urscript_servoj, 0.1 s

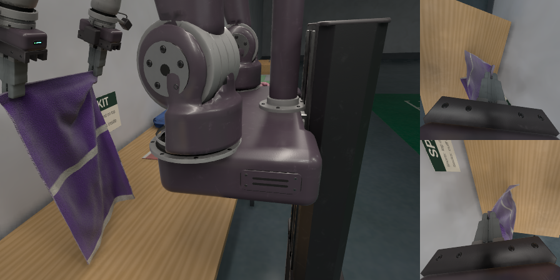R joints -11 8 -1 124 -9 27 -71, 442 -131 1315, 38 0 -92, -92 1 -38, 4. L joints -13 1 12 117 -9 28 -70, 440 121 1315, 38 -1 -92, 92 1 38, 3. Torso joints 941. Base. Camera -49 523 1401, 24 -89 -38, -97 -24 -5
servoj([-0.1942, 0.1345, -0.0122, 2.1691, -0.1655, 0.4718, -1.2368]) # right
rq_move(243) # right
servoj([-0.2192, 0.0118, 0.2150, 2.0427, -0.1595, 0.4913, -1.2196]) # left
rq_move(247) # left
set_torso([0.941])
set_base([0.000, 0.000, 0.0000])

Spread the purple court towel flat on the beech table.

servoj([-0.1934, 0.1451, 0.0000, 2.1757, -0.1820, 0.4430, -1.2197]) # right
rq_move(250) # right
servoj([-0.2184, 0.0213, 0.2242, 2.0497, -0.1709, 0.4662, -1.2080]) # left
rq_move(249) # left
set_torso([0.967])
